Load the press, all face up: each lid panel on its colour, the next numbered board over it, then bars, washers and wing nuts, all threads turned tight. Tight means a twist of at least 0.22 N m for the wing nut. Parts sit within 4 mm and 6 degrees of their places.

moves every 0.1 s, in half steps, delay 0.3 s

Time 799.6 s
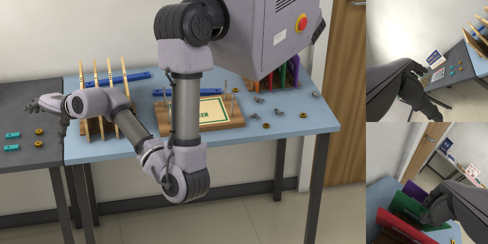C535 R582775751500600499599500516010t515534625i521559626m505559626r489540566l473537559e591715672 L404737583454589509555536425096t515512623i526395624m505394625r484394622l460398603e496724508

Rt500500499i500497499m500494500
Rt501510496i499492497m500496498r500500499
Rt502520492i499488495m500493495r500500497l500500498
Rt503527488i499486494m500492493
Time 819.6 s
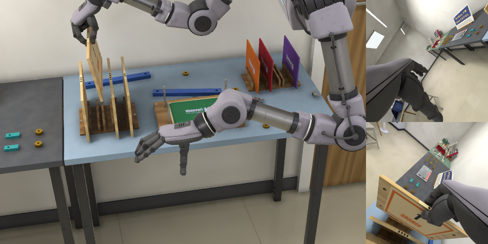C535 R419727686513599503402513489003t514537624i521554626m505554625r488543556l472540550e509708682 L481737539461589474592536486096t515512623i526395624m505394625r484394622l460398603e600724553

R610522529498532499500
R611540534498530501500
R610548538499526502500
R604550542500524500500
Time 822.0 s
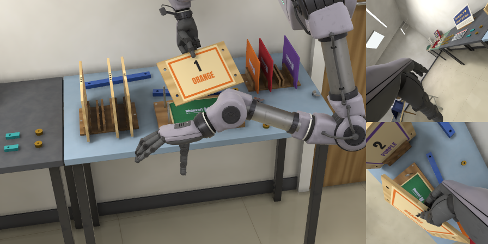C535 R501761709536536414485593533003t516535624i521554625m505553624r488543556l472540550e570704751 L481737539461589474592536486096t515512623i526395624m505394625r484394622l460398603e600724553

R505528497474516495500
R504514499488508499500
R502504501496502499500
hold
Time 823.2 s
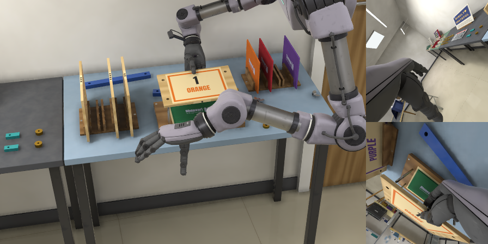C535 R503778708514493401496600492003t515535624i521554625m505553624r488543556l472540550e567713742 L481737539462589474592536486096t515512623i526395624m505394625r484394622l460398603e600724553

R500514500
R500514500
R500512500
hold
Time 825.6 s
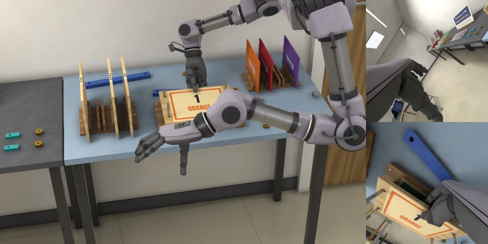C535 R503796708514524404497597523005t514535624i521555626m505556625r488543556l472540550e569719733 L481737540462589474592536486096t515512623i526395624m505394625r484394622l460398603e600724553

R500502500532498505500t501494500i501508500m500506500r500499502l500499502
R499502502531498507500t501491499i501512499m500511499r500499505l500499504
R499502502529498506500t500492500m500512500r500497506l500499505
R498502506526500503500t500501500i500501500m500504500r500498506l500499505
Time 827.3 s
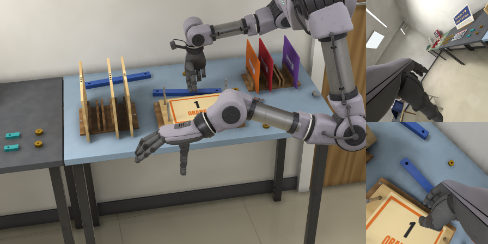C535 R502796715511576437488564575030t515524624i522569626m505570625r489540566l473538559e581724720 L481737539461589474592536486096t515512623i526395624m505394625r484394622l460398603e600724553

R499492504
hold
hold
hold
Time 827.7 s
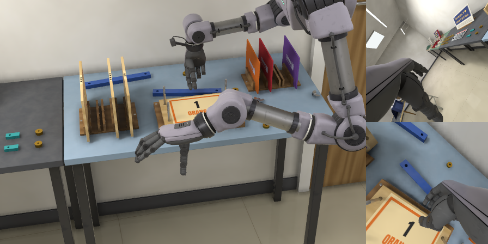C535 R502793716511576436487564575030t515524624i522569626m505570625r489540566l473538559e581723723 L481737539461589474592536486096t515512623i526395624m505394625r484394622l460398603e600724553

hold
R500492500e500492500 L500492500e500492500
R500482500e500482500 L500482500e500482500
R500480500e501480498 L500480500e500480500
L500490500e500488500
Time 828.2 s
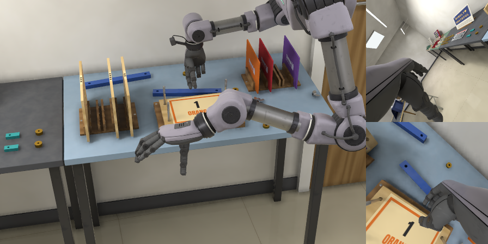C535 R502793716511576436488564575030t515524624i522569626m505570625r489540566l473538559e581723723 L481737539462589474592536486096t515512623i526395624m505394625r484394622l460398603e600724553

hold
hold
hold
E499500
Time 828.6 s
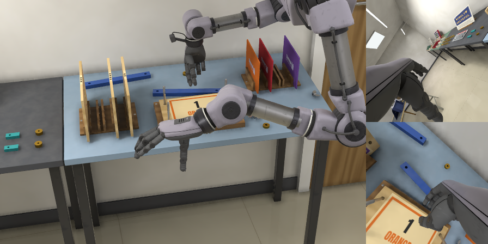C535 R502789716511576436487564575030t515524624i522569626m505570625r489540566l473538559e581719723 L481734539461589474592536486096t515512623i526395624m505394625r484394622l460398603e600721553

E485500
E457499
E423499
E395498
E378498
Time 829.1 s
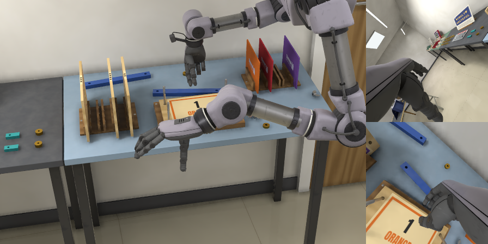C535 R502789716511576436487564575030t515524624i522569626m505570625r489540566l473538559e581719723 L481734539462589474592536486096t515512623i526395624m505394625r484394622l460398603e600721553

E378498
E395498
E426499
hold
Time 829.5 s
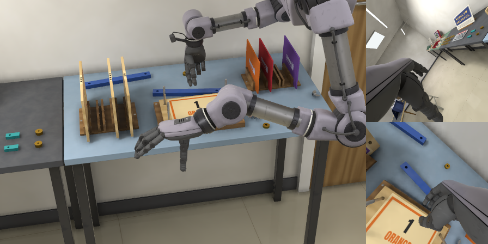C535 R502789716511576436487564575030t515524624i522569626m505570625r489540566l473538559e581719723 L481734539461589474592536486096t515512623i526395624m505394625r484394622l460398603e600721553

hold
hold
hold
hold
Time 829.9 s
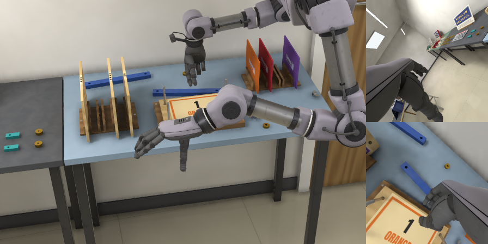C535 R502789716511576436487564575030t515524624i522569626m505570625r489540566l473538559e581719723 L481734539461589474592536486096t515512623i526395624m505394625r484394622l460398603e600721553

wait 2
R506496503500486500500t500503500i500496500m500497500
R515490505498468501500t500505500i499494500m500495500
R523486508494446501500
R531482510494430501500t500504500m500495500
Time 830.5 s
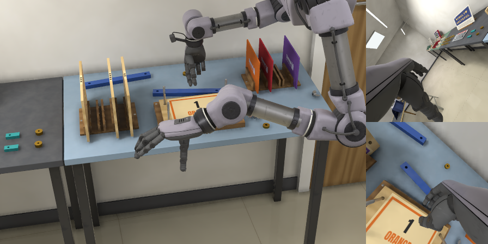C535 R502789716511576436487564575030t515524624i522569626m505570625r489540566l473538559e581719723 L481734539461589474592536486096t515512623i526395624m505394625r484394622l460398603e600721553

R537478511492420502500t500505499i500496499m500498499
R540478509492418502500t500499500i500499500m500499500
R538478510490418503500t500501500i500499500m500499500
R540480509489418502500t501505499i500497499m500497499r500500499l500500499
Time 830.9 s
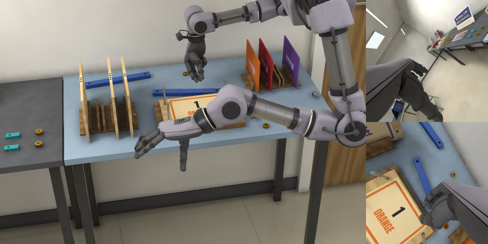C535 R509786719538575445455567560019t515529624i522563626m505564625r489540566l473538559e583716728 L481734539461589474592536486096t515512623i526395624m505394625r484394622l460398603e600721553

R540480509489418502500t500499500i500501500m500501500r500501500l500499500
R542480508488418503500t500499500m500500501r500500501l500500501
R543480510486418504500m500501501r500500501l500500501
R542478513485416502500
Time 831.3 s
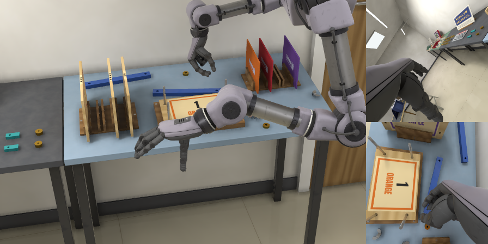C535 R518781722563573472429568517013t515533624i522560625m505562624r489540565l473538559e585712736 L481734540461589474592536486096t515512623i526395624m505394625r484394622l460398603e600721553

R541480511485418502500
R541480511485418502500
R545480513484420500500
R543482514483420498500
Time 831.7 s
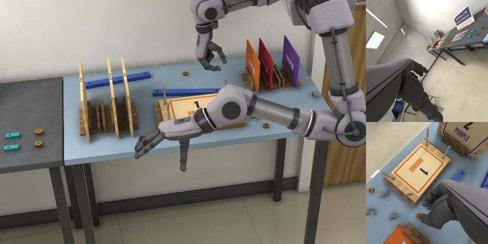C535 R528776725568573508433565465017t515531624i522563625m505563625r489540566l473537560e588706741 L481734539462589474592536486096t515512623i526395624m505394625r484394622l460398603e600721553

R539484515481420499500
R538484513480420498500
R540482516479418496500
R538482517477420497500
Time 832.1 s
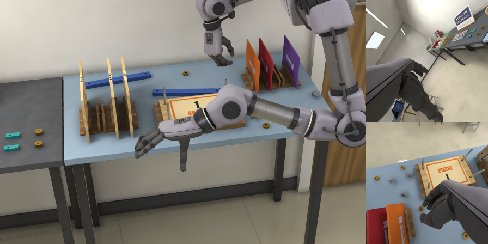C535 R537772729553577537468558425017t515531624i522563625m505563625r489540566l473537560e592700747 L481734540461589474592536486096t515512623i526395624m505394625r484394622l460398603e600721553

R534482519476420495500
R533484520477422492500
R532484519476422491500
R530484520473422490500
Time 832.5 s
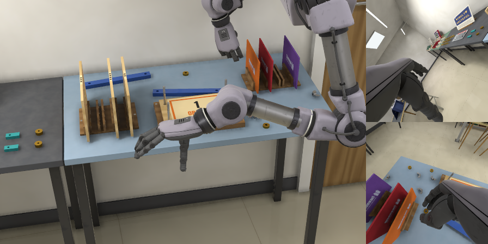C535 R543769733530582548514546413017t515531624i522563625m505563625r489540566l473537560e594692753 L481734539461589474592536486096t515512623i526395624m505394625r484394622l460398603e600721553

R527486523471422489500
R524490525471424489500
R523494528470424488500
R523498528469424486500
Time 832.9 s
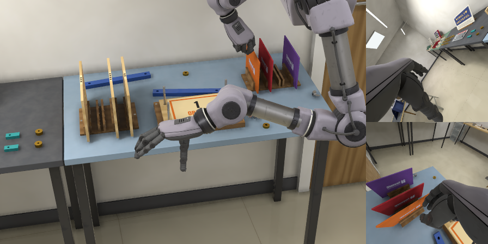C535 R550766737505591541571526434017t515531624i522563625m505563625r489540566l473537560e594682760 L481734539462589474592536486096t515512623i526395624m505394625r484394622l460398603e600721553

R519500528469426486500
R518502527470430488500
R516504523475446489500
R510502517483464491500
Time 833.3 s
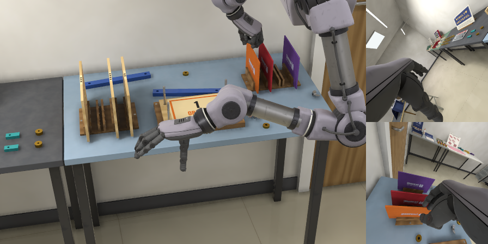C535 R554765742496598521596510474017t515531624i522563625m505563625r489540566l473537560e589671767 L481734539461589474592536486096t515512623i526395624m505394625r484394622l460398603e600721553

R504500507491482496500
hold
hold
hold
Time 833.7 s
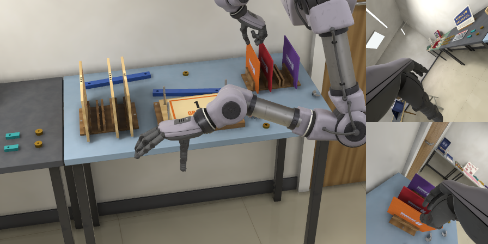C535 R558765746500600501599500516017t515531624i522563625m505563625r489540566l473537560e585665770 L481734539462589474592536486096t515512623i526395624m505394625r484394622l460398603e600721553

R501510502
R501522502
R506536499
R504544500502502499500i500498500m500498500
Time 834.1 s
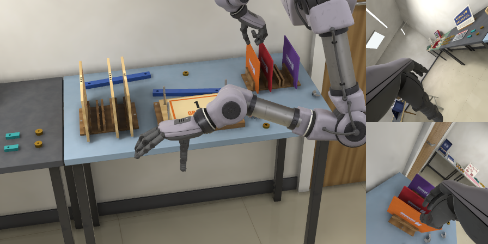C535 R558766746500600500599500517017t515531624i522563625m505563625r489540566l473537560e583663770 L481734539461589474592536486096t515512623i526395624m505394625r484394622l460398603e600721553

R502542499t500504501i500495500m500495500
R502534499m500495500
R502522499t500504500i499495500m500495500
R500510500t500506500i499495500m500495500
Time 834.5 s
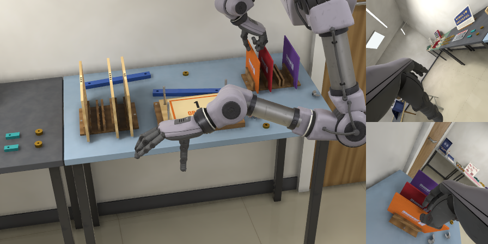C535 R558772746500600500599500516017t515531624i522563625m505563625r489540566l473537560e598682758 L481734539462589474592536486096t515512623i526395624m505394625r484394622l460398603e600721553

Rt500506500i499495500m500495500
Rt500505500i499494500m500495500
Rt500504499i500497499m500498499
Rt501513495i499493497m500494497r500500498l500500498
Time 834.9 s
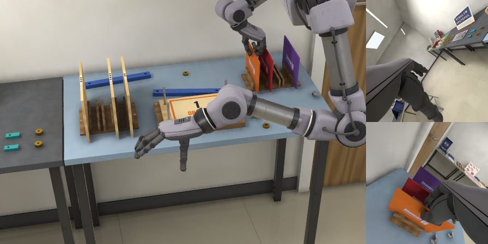C535 R559778746500600500599500516004t515536625i521556626m505555626r489540566l473537560e602691750 L481734539461589474592536486096t515512623i526395624m505394625r484394622l460398603e600721553

R500502500t503522490i499490495m500491494r500500497
R500500500t503525489i499488495m500489494l500500497
R500496500i499487495m500488494r500500497
R500490500r500500497l500500498
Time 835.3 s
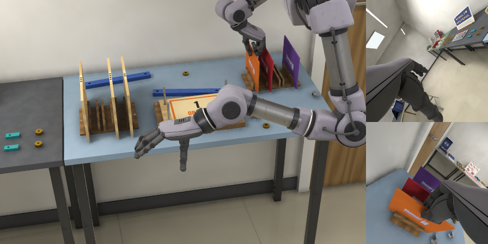C535 R559778746500600501599500516001t515538625i521554626m505554626r489540565l473538559e602691750 L481734539461589474592536486096t515512623i526395624m505394625r484394622l460398603e600721553

R498472501l500500498
R498456501r500500497l500500498
R499456503
R500468500r500501497l500501498
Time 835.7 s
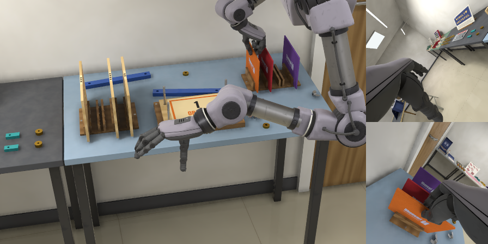C535 R559776746500600501599500516000t515539624i521553626m505553625r489540562l473538556e602690751 L481734539461589474592536486096t515512623i526395624m505394625r484394622l460398603e600721553

R501484497
hold
Rt504524490i499487494r500501498l500501498
hold
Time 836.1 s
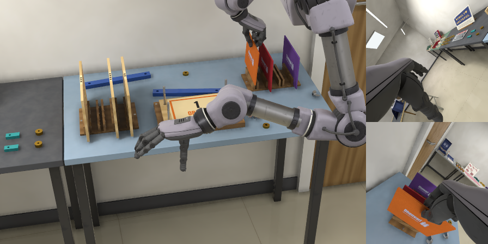C535 R558768746500600501599500516000t515539624i521553626m505553625r488541558l473538554e593674764 L481734540461589474592536486096t515512623i526395624m505394625r484394622l460398603e600721553

R497498499
R491494489503508505500
R484488477506518510500r500501500l500501499
R473482462512532516500
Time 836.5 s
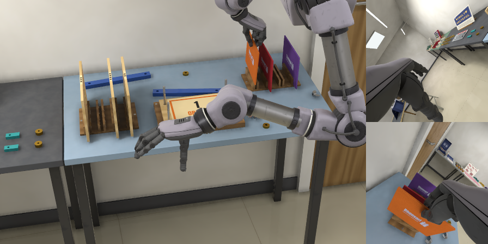C535 R559768746500600501599500516000t515539624i521553625m505553625r488542556l472539552e592672765 L481734539461589474592536486096t515512623i526395624m505394625r484394622l460398603e600721553

R466480453516546523500
R466484450515554526500
R469486455513556527500
R471492462512558525500
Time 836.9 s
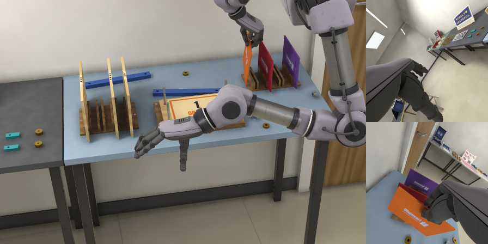C535 R555765742493600507600507502000t515539624i521553625m505553625r488543556l472540551e590670767 L481734540461589474592536486096t515512623i526395624m505394625r484394622l460398603e600721553

R472498468511560526500
R474504476510562524500
R477506484509560523500
R477504488508560521500
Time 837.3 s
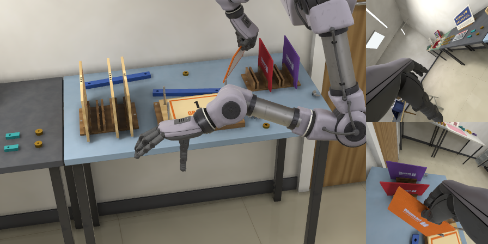C535 R546762732479594526586530459000t515539624i521553625m505553625r488543556l472540551e591671766 L481734539461589474592536486096t515512623i526395624m505394625r484394622l460398603e600721553

R479504491508560518500
R477502497509562516500
R479500496508564514500
R478496501510564510500
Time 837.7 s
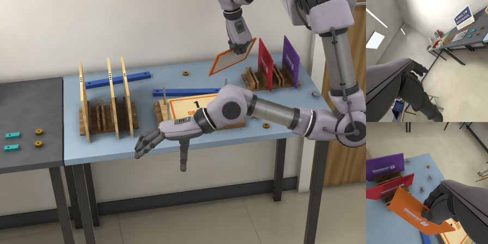C535 R542763729479589540558544431000t515539624i521554625m505553625r488543556l472540551e596674763 L481734539462589474592536486096t515512623i526395624m505394625r484394622l460398603e600721553

R477494504510564506500
R478490501510564501500
R475488505512564500500
R475486505512564497500
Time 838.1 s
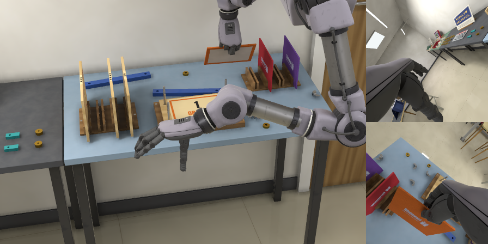C535 R537762729496584554510554416000t515539624i521554625m505553625r488543556l472540551e600681758 L481734540461589474592536486096t515512623i526395624m505394625r484394622l460398603e600721553

R477486504511564496500
R477486504512564493500
R477490504511562491500
R476492502510562490500
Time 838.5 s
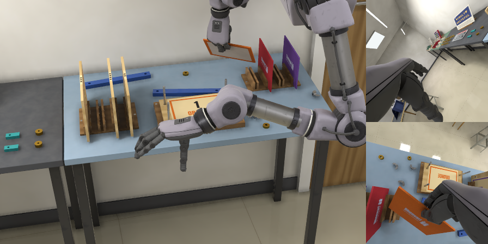C535 R533760730525579556471561426000t515539624i521554625m505553625r488543556l472540551e598688754 L481734539462589474592536486096t515512623i526395624m505394625r484394622l460398603e600721553

R477496504510562490500
R478500501509562488500
R478502499508564486500
R478504499507564484500
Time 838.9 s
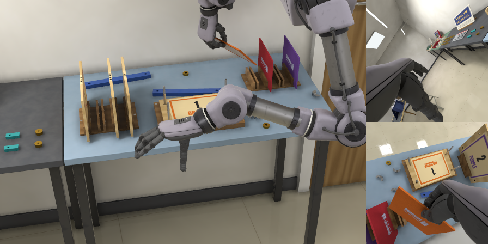C535 R529758731551573545448568448000t515539624i521554625m505553625r488543556l472540551e591697750 L481734539461589474592536486096t515512623i526395624m505394625r484394622l460398603e600721553

R480506498504562484500
R480506493502560483500
R479506491500562479500
R478506490499562478500
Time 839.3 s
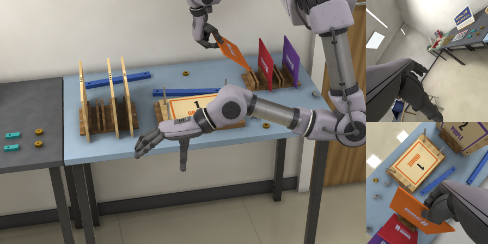C535 R525758730575564518438577481000t515539624i521554625m505553625r488543556l472540551e582703748 L481734539461589474592536486096t515512623i526395624m505394625r484394622l460398603e600721553

R477504488497560479500
R476506482494562478500
R474510478491562477500
R472516475489560481500
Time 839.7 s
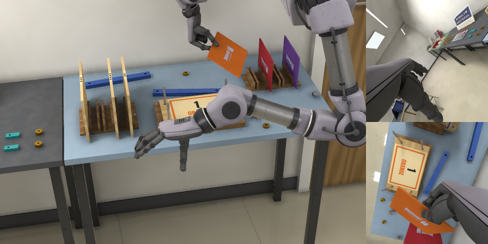C535 R521759726583552480449585508000t515539624i521554625m505553625r488543556l472540551e574703748 L481734539461589474592536486096t515512623i526395624m505394625r484394622l460398603e600721553

R471522470486560485500
R470530469485560486500
R466540466483560487500
R465550465484562488500
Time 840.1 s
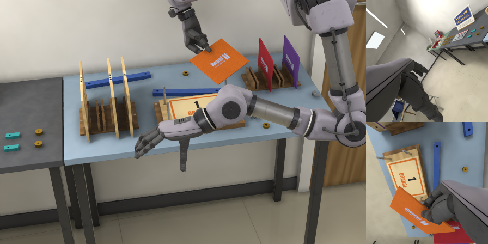C535 R515760720572536440471593521000t515539624i521554625m505553625r488543556l472540551e569703749 L481734539461589474592536486096t515512623i526395624m505394625r484394622l460398603e600721553

R469554467486558492500
R480544477490544494500
R486532485494530497500
R492516491497516499500
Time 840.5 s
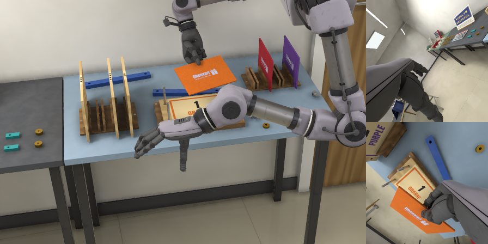C535 R505770710534519408493598517000t515539624i521554625m505553625r488543556l472540551e569706746 L481734539461589474592536486096t515512623i526395624m505394625r484394622l460398603e600721553

hold
hold
R501500502500500500500
R501502502
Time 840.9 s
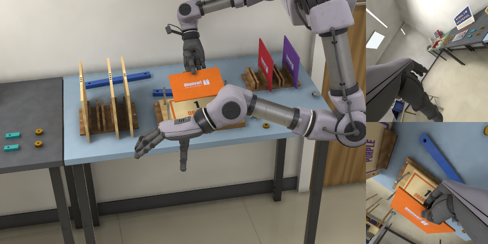C535 R502775707516514402498599514000t515539624i521554625m505553625r488543556l472540551e571709742 L481734539461589474592536486096t515512623i526395624m505394625r484394622l460398603e600721553

R500512500501500502500
R499524498502500503500
R501540497504500507500
R502554499508498509500
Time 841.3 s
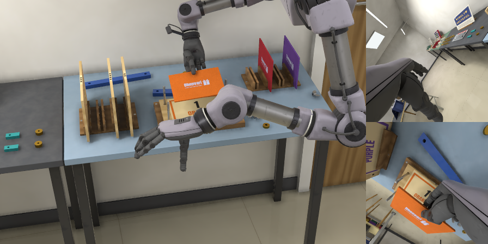C535 R502776707516514402498599514000t515539624i521554625m505553625r488543556l472540551e571709743 L481734539461589474592536486096t515512623i526395624m505394625r484394622l460398603e600721553

R502556496508498509500
R501552497507500508500
R500538500509500504500
R502524499512500500500t502518493i499490496m500492496
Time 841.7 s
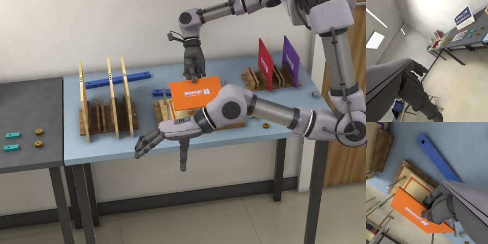C535 R502786707516519403492598518000t515539624i521553625m505553625r488543556l472540551e570713737 L481734539462589474592536486096t515512623i526395624m505394625r484394622l460398603e600721553

R501510495520502498500t500506498i500496499m500497499
R503498494527502498500t500499500i500501500m500501500
R503494494532502500500
R502494492535504500500t500501500m500499500
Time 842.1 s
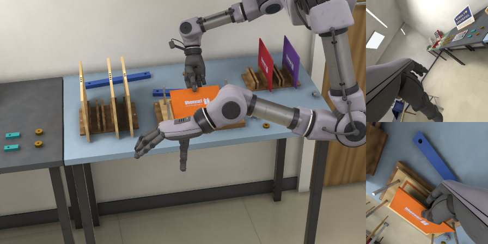C535 R502793706516526405490596525000t515539624i521554625m505553625r488543556l472540551e569716732 L481734539461589474592536486096t515512623i526395624m505394625r484394622l460398603e600721553

R501496490535502500500t500501500m500499500
R503500489536500502500t500499500i500501500m500500499
R501502490535500505500t500495499i501505499m500505498
R502502492536500507500t500491499i501512500m500510498r500498504l500499504
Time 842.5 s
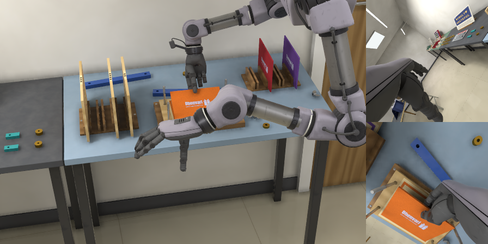C535 R503793705514549414491587549003t515537625i521555626m505555626r488543556l472540551e576718728 L481734540462589474592536486096t515512623i526395624m505394625r484394622l460398603e600721553

R501504495536500507500t500488500i501512500m500514499r500499505l501497505
R500504496535500505500t500498500i500501500m500506499r500499505l501498506
R499504498535500505500t500499501i500499500m500505500r500499506l500499505
R500502500531500505500t500498500i500502500
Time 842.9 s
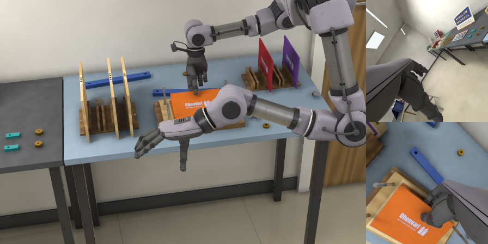C535 R503794704511571431488570570017t515531624i522563625m505562625r488542558l472539553e581722715 L481734539462589474592536486096t515512623i526395624m505394625r484394622l460398603e600721553

R499504505523500503500t500493500i501508500m500505501l500500502
R499504510513500502500t500492500i501511500m500505501r500500502
R498502508505500501500t500495500i501509499
R501502502503500501500i500503499
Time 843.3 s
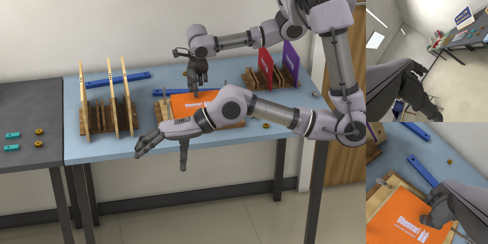C535 R503795705508586449486551585026t515527624i522567626m505569624r489540565l473538559e584725701 L481734539461589474592536486096t515512623i526395624m505394625r484394622l460398603e600721553

R502502492
R504502486i500499501
R502500487
Ri500499501
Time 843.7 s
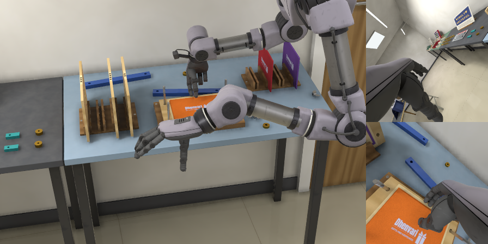C535 R503796706507588454486547587039t515521624i523575625m505574625r489540566l473538559e584726699 L481734539461589474592536486096t515512623i526395624m505394625r484394622l460398603e600721553

R499496505
R498490517
R497488523
R497490518
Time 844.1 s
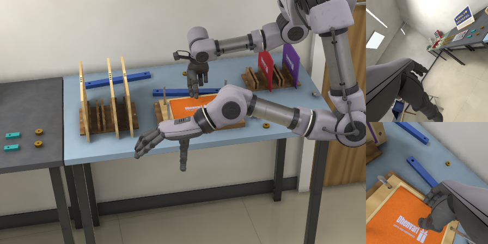C535 R503796704507588453486547587038t515520624i523574626m505574625r489540566l473538559e584726696 L481734539461589474592536486096t515512623i526395624m505394625r484394622l460398603e600721553

R497494511
hold
hold
hold
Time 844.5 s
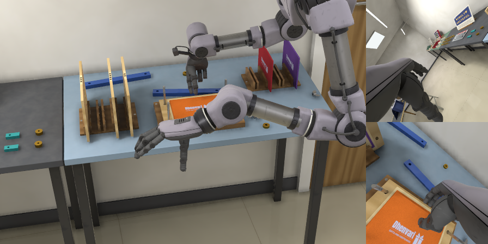C535 R502794708507588453486547587038t515520624i523573626m505574625r489540566l473538559e584725701 L481734539461589474592536486096t515512623i526395624m505394625r484394622l460398603e600721553

R497492502501496502500
R490480503502492503500t500502500i500497500m500498500
R476466498508478509500t500505500i499494500m500495500
R456452491512460516500i499494500m500495500
R437446483515446521500t500505500i499494500m500495500
